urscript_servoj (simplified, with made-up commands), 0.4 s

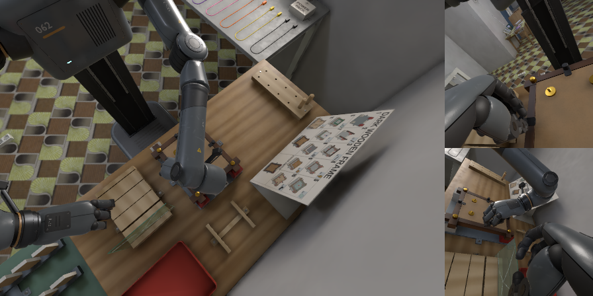R joints 67 95 -61 114 120 -54 -31, 541 -259 247, 1 1 -100, 49 87 1, 9, tips 17 28 108, 25 64 109, 6 44 75, -13 40 66. L joints 73 10 -54 46 106 -104 -103, 542 -44 99, -11 -4 -99, 88 45 -12, 1, tips 16 -39 123, 25 -60 125, 6 -55 124, -14 -43 56. Torso joints 658. Base. Camera 751 -66 805, -22 26 -94, 68 73 4
right: servoj([1.1654, 1.6507, -1.0639, 1.9952, 2.0936, -0.9399, -0.5331])
right: rq_move(231)
right: set_thumb([0.017, 0.028, 0.108])
right: set_index([0.025, 0.064, 0.109])
right: set_middle([0.006, 0.044, 0.075])
right: set_ring([-0.013, 0.040, 0.066])
left: servoj([1.2778, 0.1825, -0.9428, 0.8017, 1.8418, -1.8167, -1.7930])
left: rq_move(251)
left: set_thumb([0.016, -0.039, 0.123])
left: set_index([0.025, -0.060, 0.125])
left: set_middle([0.006, -0.055, 0.124])
left: set_ring([-0.014, -0.043, 0.056])
set_torso([0.658])
set_base([0.000, 0.000, 0.0000])

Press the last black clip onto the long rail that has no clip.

right: servoj([1.1655, 1.6488, -1.0642, 1.9926, 2.0938, -0.9406, -0.5341])
right: rq_move(232)
right: set_index([0.026, 0.064, 0.109])
right: set_ring([-0.013, 0.041, 0.066])
left: servoj([1.2804, 0.1367, -0.9224, 0.6813, 1.8528, -1.8314, -1.8378])
left: rq_move(255)
left: set_thumb([0.019, -0.054, 0.117])
left: set_index([0.024, -0.047, 0.120])
left: set_middle([0.006, -0.050, 0.121])
left: set_ring([-0.013, -0.043, 0.056])
set_base([0.000, 0.000, -0.0001])
